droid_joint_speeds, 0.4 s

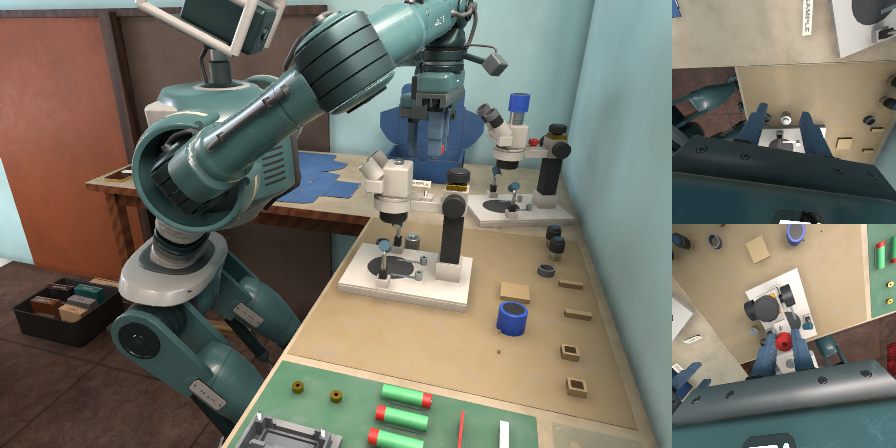R joints 126 26 -97 93 122 -98 -91, 416 -84 268, 1 -1 -100, -37 -93 1, 21. L joints 116 42 -96 106 112 -96 -54, 417 165 191, 0 0 -100, 88 -47 0, 46. Torso joints 263. Base. Camera 325 -852 472, -9 91 -41, 100 10 -1

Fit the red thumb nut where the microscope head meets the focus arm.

[-0.16, 0.01, -0.04, 0.27, -0.14, 0.24, -0.14, 1.00, 0.00, 0.01, 0.00, 0.01, 0.00, 0.00, 0.00, 0.58, 0.000, 0.000, 0.000, 0.000]
